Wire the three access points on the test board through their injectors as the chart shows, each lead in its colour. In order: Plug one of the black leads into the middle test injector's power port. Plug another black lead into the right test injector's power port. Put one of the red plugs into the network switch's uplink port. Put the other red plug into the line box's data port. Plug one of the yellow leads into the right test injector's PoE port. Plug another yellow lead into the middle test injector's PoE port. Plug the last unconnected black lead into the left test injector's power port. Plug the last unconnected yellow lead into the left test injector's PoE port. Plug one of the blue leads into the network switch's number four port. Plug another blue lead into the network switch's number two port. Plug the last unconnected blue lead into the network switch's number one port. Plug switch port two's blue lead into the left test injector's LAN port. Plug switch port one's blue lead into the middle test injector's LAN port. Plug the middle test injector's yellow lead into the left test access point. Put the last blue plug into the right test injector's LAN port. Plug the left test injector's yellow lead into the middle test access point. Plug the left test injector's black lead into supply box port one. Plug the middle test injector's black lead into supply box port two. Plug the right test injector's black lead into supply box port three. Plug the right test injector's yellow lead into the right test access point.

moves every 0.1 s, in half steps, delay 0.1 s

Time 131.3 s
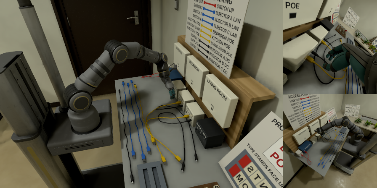C535 R533648456515599502512500401020t513523604i520556605m506556605e468567434

hold
R495494497
hold
hold
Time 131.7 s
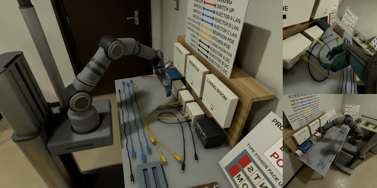C535 R529644456514599501512500401020t513523604i520556605m506556605e465563433

hold
Rt500499501i500501501m500499500
Rt500492502i499509502m499493495
Rt500480502i497521502m499482480
Rt500472499i494528498m499482466
Rt500474497i494524496m501490469
Rm501499479
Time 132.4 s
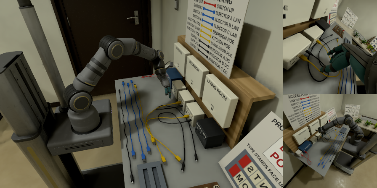C535 R529644456514599501512500401038t512506606i517576608m504539586e465563433

Rm501500490
Rm500500494
hold
hold
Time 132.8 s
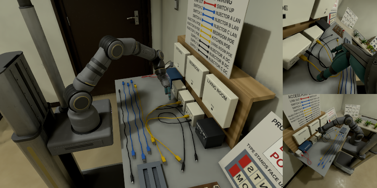C535 R529644456514599501512499401060t512490603i513589604m505537564e465563433

R490500501500496500500t500508500i499495502
R476500505500490500500t500513496i499490499
R448500514502478501500t500516489i500489496
R424500521502468501500t500513488i500489490
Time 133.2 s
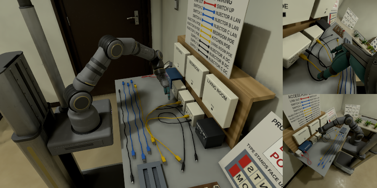C535 R527644456514599501515499401051t513497603i512584605m505537562e464562433

R400502531500456500500t501511491i501489488
R389504538500448500500t501511495i501490491e440452480
R385504545500442500500t501509498i501490495e443458479
R387504549502440501500t501510499i501491499
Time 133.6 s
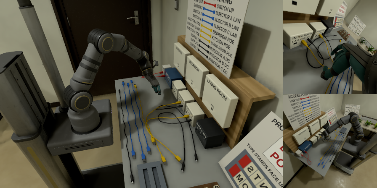C535 R511645462513599505539500408027t513513591i513568593m505537562e454554430

R393504552502438501500t501509500i501489500
R398504555502438501500t500502499i500496499m500500499
R400504556500440500500t499494500i500499500m500499500
R400504559500440500500t500498500i500497500
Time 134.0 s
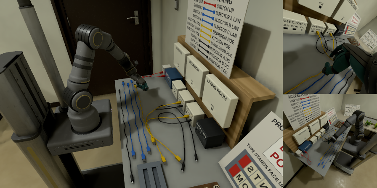C535 R491645472511599511571500429011t514523591i514557591m505537562e445548428

R399506560500440500500t500501500m500500501
R398506562502438501500
R395506560502440501500t500504500
R393504559502440501500t500506498i501493497m500500499
